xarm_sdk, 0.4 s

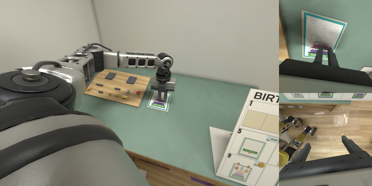R 319 -271 1037, 0 0 -100, 71 -71 0, 100. L 464 302 871, -4 -17 -99, 53 -84 12, 16. Base. Head 49 44. Camera 94 62 1324, 47 55 -69, 75 -66 0
right.set_servo_cartesian([318.6, -270.7, 1037.2, 179.9, -0.3, 45.1])
right.set_gripper_position(771)
left.set_servo_cartesian([464.1, 301.9, 871.1, 172.9, 6.8, 31.3])
left.set_gripper_position(124)
base.move(0.0, 0.0, 0.0)
head.move(49.0, 43.7)

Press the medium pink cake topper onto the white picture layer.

right.set_servo_cartesian([318.8, -270.6, 1037.1, 179.9, -0.2, 45.1])
left.set_servo_cartesian([463.9, 302.2, 875.1, 173.0, 6.8, 31.3])
base.move(-0.1, 0.0, 0.0)
head.move(48.9, 43.7)
